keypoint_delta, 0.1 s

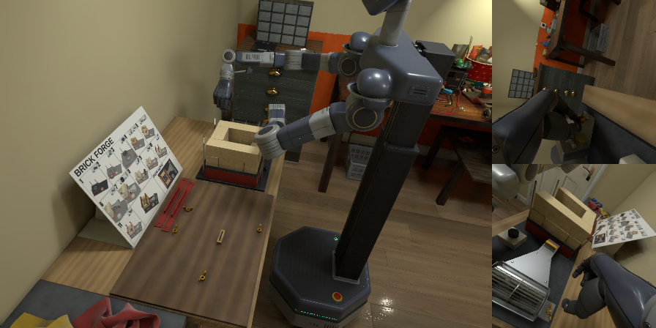R -36 702 1356, 6 100 -1, -20 0 -98, 29, tips 15 17 124, 15 77 126, 6 44 74, -10 41 66, -21 39 60. L 189 790 1348, -35 86 37, -68 4 -73, 0, tips 15 -40 125, 16 -54 126, 6 -44 68, -10 -42 60, -21 -41 54. Base. Camera 832, 5 59 80, 100 -8 0

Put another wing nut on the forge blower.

R500500500499500496501500505t500501500i500500500m500500500r500500500l501499499 L500505500501501500501501500t501494498i501506498m500500499r500500499l500500500
